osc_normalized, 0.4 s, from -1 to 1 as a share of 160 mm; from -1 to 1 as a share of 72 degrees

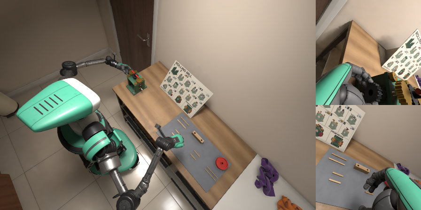R 373 -427 254, 0 0 -100, 97 -26 0, 35, tips 15 22 124, 24 71 126, 7 72 125, -10 40 66, -21 39 60. L 527 298 101, -7 -99 -13, -91 1 40, 34, tips 15 -21 124, 24 -71 126, 6 -69 125, -10 -43 56, -22 -42 51. Base. Camera 96 -490 1187, 35 31 -88, 76 -64 7

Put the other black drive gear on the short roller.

[0.000, 0.000, 0.000, 0.000, 0.000, 0.000, 0.28, 0.000, 0.000, 0.000, 0.000, 0.000, 0.000, 0.000, 0.000, 0.000, 0.000, 0.000, 0.000, 0.000, 0.000, 0.000, 0.003, -0.020, 0.003, 0.000, 0.000, 0.000, 0.59, 0.000, 0.000, 0.000, 0.000, 0.000, 0.000, 0.000, 0.000, 0.000, 0.000, 0.000, 0.000, 0.000, 0.000, 0.000, 0.000, 0.000, 0.000]
